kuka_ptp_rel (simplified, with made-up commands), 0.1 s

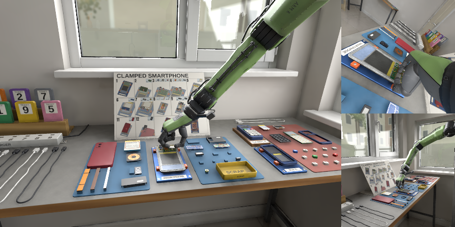R joints -48 66 78 12 66, 265 -546 18, 9 0 -100, 100 0 9, 7, tips 18 31 107, 18 61 108, 6 45 63, -10 43 56. Torso joints 763. Base. Camera 383 94 375, -16 -93 -32, -99 17 2

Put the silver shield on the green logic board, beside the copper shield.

GRIP(0.0)
SET_thumb({thumb_x -0.6, thumb_y -1.5, thumb_z 0.7})
SET_index({index_x -0.7, index_y 2.3, index_z 1.2})
